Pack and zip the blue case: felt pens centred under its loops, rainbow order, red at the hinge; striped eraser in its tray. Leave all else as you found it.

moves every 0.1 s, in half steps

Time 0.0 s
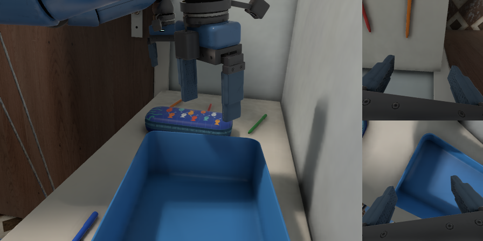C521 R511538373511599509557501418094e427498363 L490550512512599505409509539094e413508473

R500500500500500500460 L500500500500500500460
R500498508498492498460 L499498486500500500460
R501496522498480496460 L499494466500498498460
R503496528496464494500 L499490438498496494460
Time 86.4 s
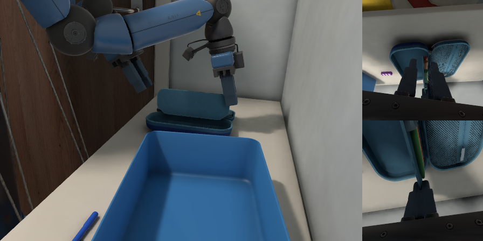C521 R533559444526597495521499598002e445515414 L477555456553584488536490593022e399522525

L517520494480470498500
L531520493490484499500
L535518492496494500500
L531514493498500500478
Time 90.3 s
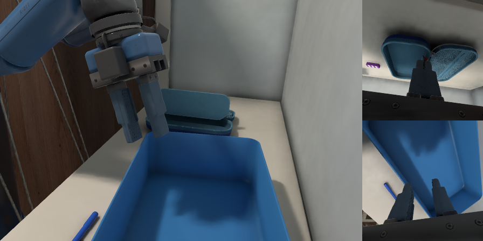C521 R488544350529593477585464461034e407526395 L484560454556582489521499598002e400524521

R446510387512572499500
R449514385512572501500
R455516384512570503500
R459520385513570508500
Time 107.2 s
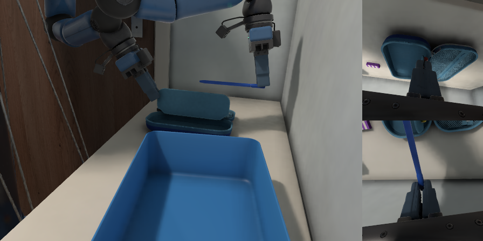C521 R551546441515596477518520596008e468495424 L484560454556582489522499598002e400524521

R518540516
R504540504500502500500
R497530492
R496516485500496500500
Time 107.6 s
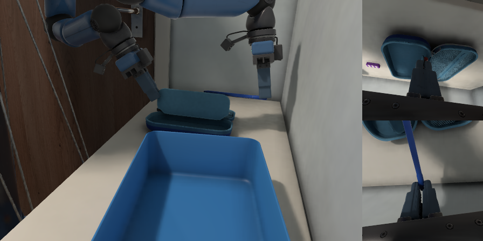C521 R553554443514596476522521595008e472490426 L484560454556582489521499598002e400524521

R492506485
R489502491500496500500
R488500497
R486500500
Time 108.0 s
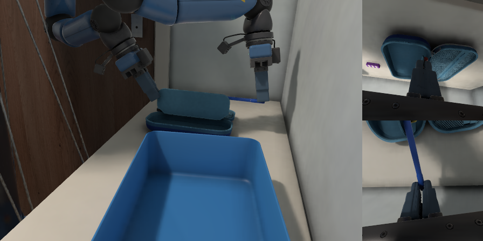C521 R551555441515596476520521596008e469494424 L484560454556582489521499598002e400524521

R484500502
R481500504
R488498503
hold
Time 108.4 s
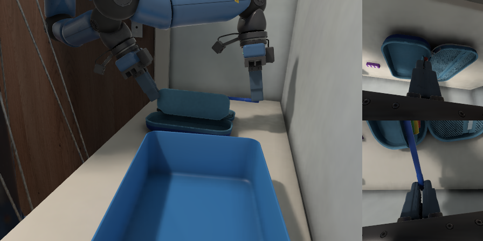C521 R548555442515596476520521596008e466497423 L484560454556582489521499598002e400524521

hold
hold
R485500504
R467500506500502500500
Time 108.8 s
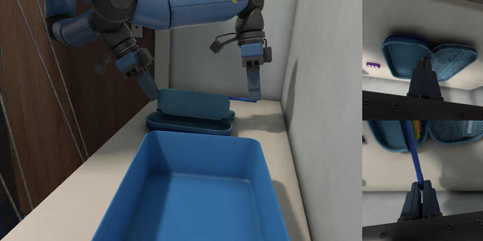C521 R545555442514596476520521596008e465498423 L484560454556582489521499598002e400524521

R457500509
R457500509
R465500508
R475500505500500500510
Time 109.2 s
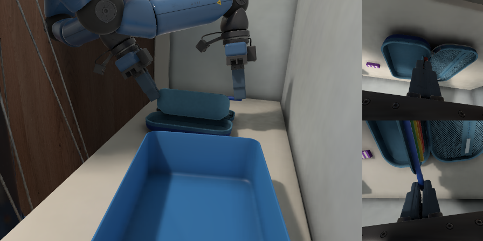C521 R537555444515596476521521596008e458505423 L484560454556582489521499598002e400524521

R488500503500500500506
hold
hold
R502498498
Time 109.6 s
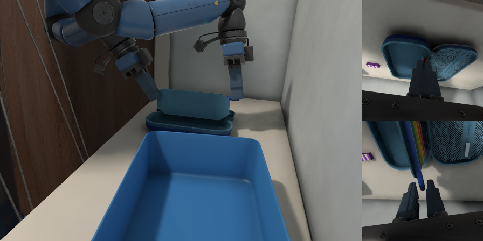C521 R536555444515596476521521596014e456506422 L484560454556582489521499598002e400524521

R515498496502500502500
R525500495502500504500
R527500495502502504500
R522500499502502504500
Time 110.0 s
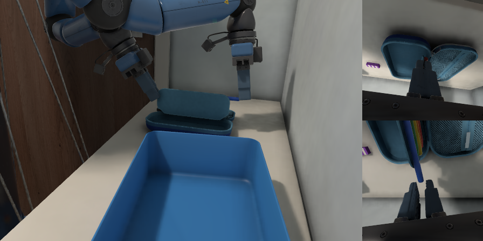C521 R541555443512597477521520596014e461502423 L484560454556582489521499598002e400524521

R513506510500500504500
R503510523500500504500
R491506523
R478502516
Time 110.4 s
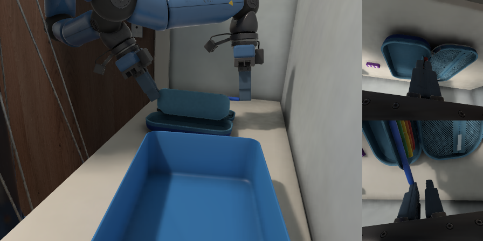C521 R541557447509597477520521596014e464498425 L484560454556582489521499598002e400524521

R467500510
R463500508
R467500506
R475500507
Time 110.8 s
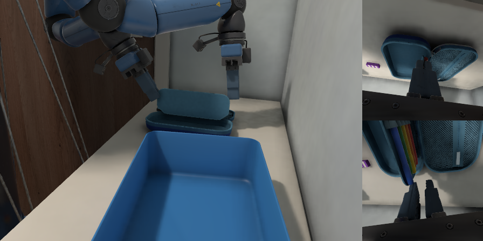C521 R533557449510597477520521596014e458504425 L484560454556582489521499598002e400524521

hold
hold
hold
R498498500
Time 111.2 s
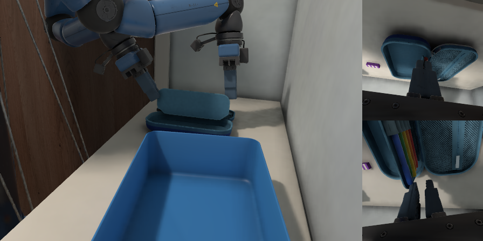C521 R533557449509597477520521596014e457504425 L484560454556582489521499598002e400524521

R504494500
R522488502
R531478493504502496500
R524468466511504491500
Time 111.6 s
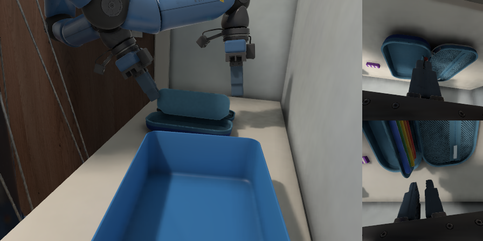C521 R537553448511597479522518596014e460502425 L485560454556582488521499598002e400524521

R507468436518504486540
R487476416520504482540
R470490408518500482540
R456510408514496485540
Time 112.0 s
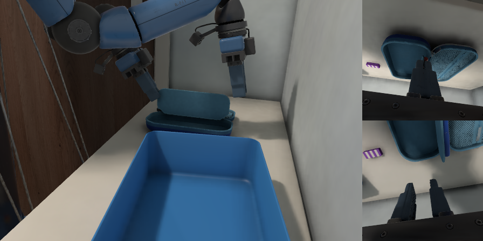C521 R534549429523597493524501597034e449513412 L484560453556582489521499598002e400524521

R445528413507496489539
R441538421501496492500
R440542429496496496500
R450542442496498496500
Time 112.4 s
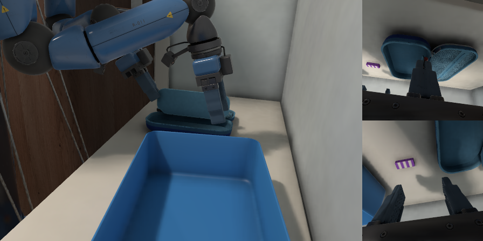C521 R521558413529596495521499598066e430522402 L484560454556582489521499598002e400524521

R465540456
R483536472498502498500
R496530485
hold
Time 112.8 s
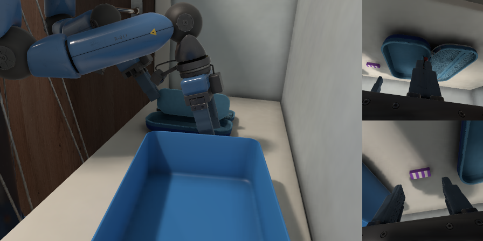C521 R517565407531595494521499598066e422525399 L484560454556582489521499598002e400524521

hold
hold
R502516496498500500492
R507532493498502502500
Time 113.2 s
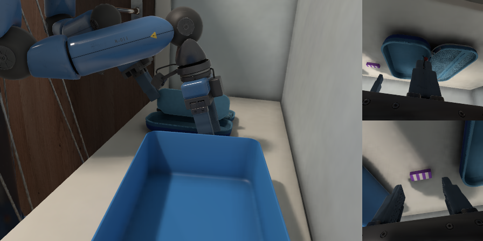C521 R518566407530595493521500598066e422525399 L484560454556582489521499598002e400524521

R509538495
R512536497
R510530497500500498494
R506520499500500498460
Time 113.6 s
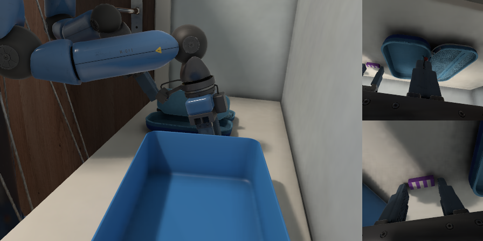C521 R520575406530595493522500597045e424524399 L484560454556582489521499598002e400524521

R502510500500500500460
R500502500500500500460
hold
R500498500
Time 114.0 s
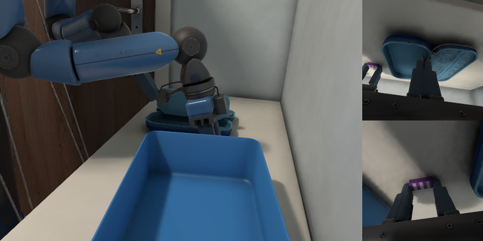C521 R520575406530595493522501597037e424524399 L484560454556582489521499598002e400524521

R500478500
R500456502500496500500
R492454513500482504500
R487462525497466508500
